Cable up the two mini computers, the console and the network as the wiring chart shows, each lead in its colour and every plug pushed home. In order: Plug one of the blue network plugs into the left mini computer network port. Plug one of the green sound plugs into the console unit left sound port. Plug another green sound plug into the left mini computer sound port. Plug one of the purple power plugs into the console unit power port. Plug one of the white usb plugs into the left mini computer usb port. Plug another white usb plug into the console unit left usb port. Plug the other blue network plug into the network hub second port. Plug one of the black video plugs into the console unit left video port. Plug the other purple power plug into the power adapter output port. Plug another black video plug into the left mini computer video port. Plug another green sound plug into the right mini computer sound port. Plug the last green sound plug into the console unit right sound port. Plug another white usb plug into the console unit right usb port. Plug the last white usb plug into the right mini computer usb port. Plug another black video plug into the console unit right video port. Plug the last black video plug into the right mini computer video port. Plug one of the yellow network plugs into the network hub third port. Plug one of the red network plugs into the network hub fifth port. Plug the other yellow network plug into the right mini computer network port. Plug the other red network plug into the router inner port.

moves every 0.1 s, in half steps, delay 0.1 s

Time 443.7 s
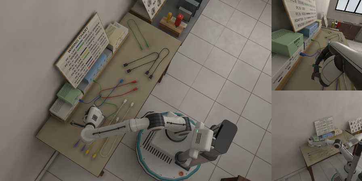C571 R445977371466589531555492583000t525552654i526577657m509564589r486561579l469560572e552898339

R475516526501508501500
R488506513501502501500
hold
Rt502512494i502488493
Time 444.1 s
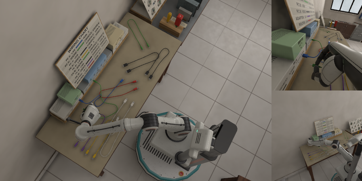C571 R440980375468589533559491580000t525552654i526577657m509564589r486561579l469560572e544904340

Rt502508496i502492495
Rt501506497i501494496
hold
hold
R501496499t501506498
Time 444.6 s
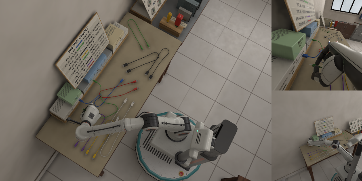C571 R440980375468589533559491580000t525552654i526578657m509564589r486561579l469560572e545904340

hold
R503498500
hold
R501498501
R492496506
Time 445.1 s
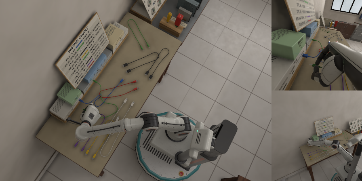C571 R440980375468589533559491580000t525552654i526578657m509564589r486561579l469560572e545904340

R480496509
R474498514
R474498516t501507497i501493496
R475496518500500503500t501508496i501491495
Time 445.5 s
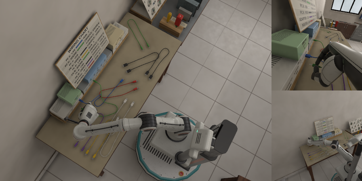C571 R436980376468589533559491580000t525552654i526578657m509564589r486561579l469560572e541907340

R479496513t501510496i502490495
R486496509t501511495i502489494
R493498504t502510496
R499498501t501506498i501494497
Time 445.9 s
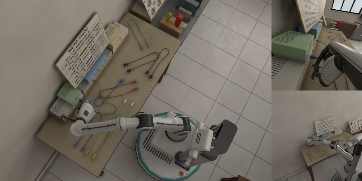C571 R431980379468589533559491580000t525552654i526577657m509564589r486561579l469560572e538912341

hold
hold
hold
R500496503
R497494503
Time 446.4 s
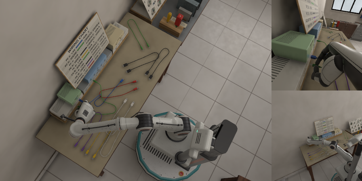C571 R431980379468588534559491580000t525552654i526578657m509564589r486561579l469560572e537912341

R497496503
R497498503
R497498506
R497498506
